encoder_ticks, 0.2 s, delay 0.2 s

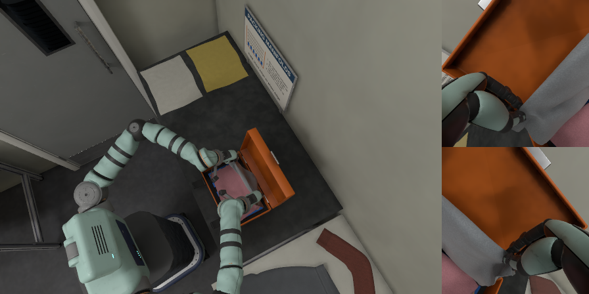R joints 121 52 -107 97 -128 68 -113, 609 -113 194, 11 -1 -99, 99 -8 11, 0, tips 17 40 102, 19 50 106, 4 39 102. L joints 99 48 -77 91 82 -81 91, 624 74 181, 11 -1 -99, -99 8 -11, 0, tips 11 -38 102, 18 -46 105, 2 -45 104. Torso joints 224. Base. Camera 468 -223 1319, 12 31 -94, 84 -54 -7
3428,2643,833,3153,590,2820,759,0,17,40,102,19,50,106,4,39,102,3177,2590,1172,3085,2984,1127,3085,0,11,-38,102,18,-46,105,2,-45,104,224,0,0,2048

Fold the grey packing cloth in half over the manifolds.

3428,2643,833,3153,591,2820,759,0,16,61,90,16,28,96,4,37,100,3178,2590,1172,3084,2985,1127,3085,0,17,-61,89,16,-28,96,4,-38,100,224,0,0,2048
